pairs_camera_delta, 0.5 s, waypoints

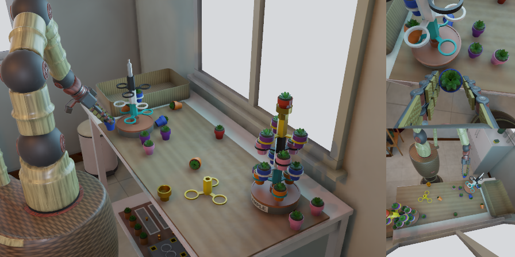R -374 -43 1775, 45 55 70, 62 37 -69, 46. Base. Camera 992, -2 -87 -50

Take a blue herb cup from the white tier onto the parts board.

position x=+71 y=+51 z=+21 rotation rx=-1.3 ry=-2.1 rz=+1.8 grip=-3 | base forward=+0 left=+0 turn_left=+0.0
